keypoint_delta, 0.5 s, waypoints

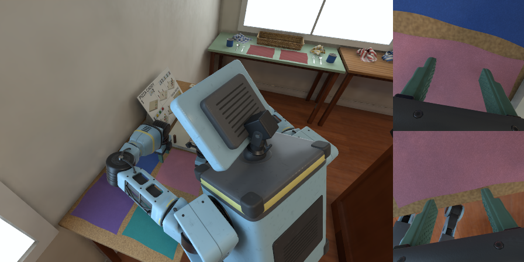R 55 877 630, 1 100 0, 33 0 95, 60. L -151 873 704, 0 100 0, 33 1 94, 59. Base. Camera 1749, 2 69 72, 100 -3 0

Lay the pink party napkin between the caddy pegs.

R501559501500501500501501500 L500559504502501499500501499 B500500500
